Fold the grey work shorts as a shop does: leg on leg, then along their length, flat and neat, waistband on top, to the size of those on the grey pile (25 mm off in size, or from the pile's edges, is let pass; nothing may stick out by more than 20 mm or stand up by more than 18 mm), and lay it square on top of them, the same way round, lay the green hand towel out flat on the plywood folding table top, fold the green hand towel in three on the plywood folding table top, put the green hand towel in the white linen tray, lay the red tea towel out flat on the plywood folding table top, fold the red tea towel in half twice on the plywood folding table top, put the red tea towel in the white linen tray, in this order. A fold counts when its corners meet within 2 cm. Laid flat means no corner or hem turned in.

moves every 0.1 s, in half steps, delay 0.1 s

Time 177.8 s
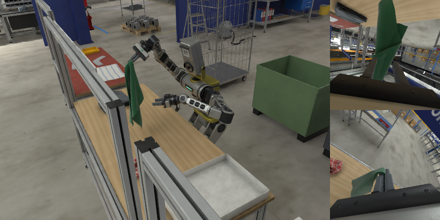C530 R435647654424550459436434538003e485666731 L471714640406521527472500404044e584716589

R504500501527480514500
R504500501525478516500
R503500502525478516500
R501500506525480516500
R503500502524480515500
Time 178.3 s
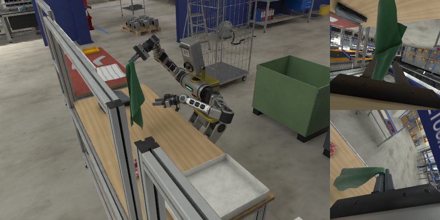C530 R435646655425549456444417505003e483666734 L471714640406521527472500404044e584716589

R502500501513488509500
hold
R500500500
R500500500500500500500
hold
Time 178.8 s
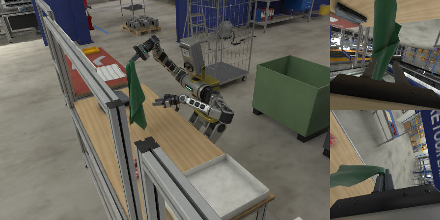C530 R436646655425548455449414494003e482665736 L471714640406521527472500404044e584716589

R502500501506494505500
R503500502516484512500
R505500504524480515500
R504500505525480516500
R505498504525478516500
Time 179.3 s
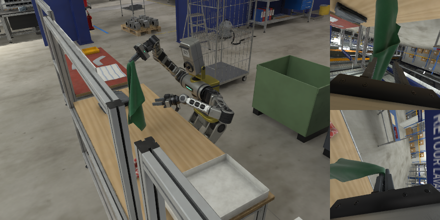C530 R436647656426548453458412477003e481666738 L471714640406521527472500404044e584716589

R505498504525478516500
R504500505524478518500
R502500504524478518500
R502500504525478516500
R505500504524480515500
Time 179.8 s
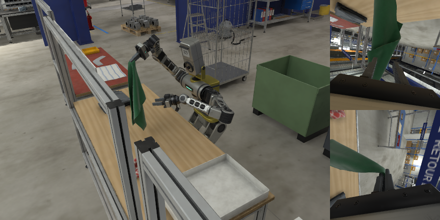C530 R437646657429548449480416449003e479666741 L471714640406521527472500404044e584716589

R505500504524480515500
R503500502524478518500
R503500502524478518500
R503500502524478518500
R506500502521476518500
